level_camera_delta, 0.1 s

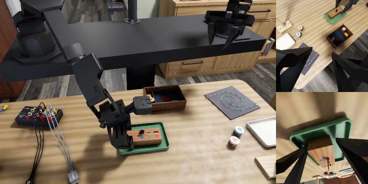R -16 487 340, 40 92 7, -13 -2 99, 62. L 282 277 576, -27 86 -44, -73 11 67, 45. Camera 507, 1 65 76, 100 -1 0

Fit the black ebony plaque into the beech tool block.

R500485500500500500500 L500500500
